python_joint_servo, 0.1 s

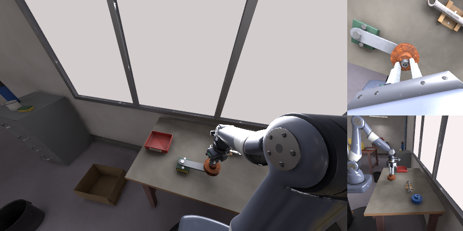R joints -9 21 107 0 52 148, 403 55 121, 0 0 -100, 66 -76 0, 27. Torso joints 468. Base. Camera 24 177 706, 75 21 -62, 27 -96 0
arm.servo_j([-0.158, 0.363, 1.869, -0.001, 0.914, 2.585])
arm.gripper.move(0.027)
torso.move(0.468)
base.move(0.000, 0.000, 0.000)

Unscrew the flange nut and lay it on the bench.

arm.servo_j([-0.157, 0.364, 1.868, -0.003, 0.916, 2.588])
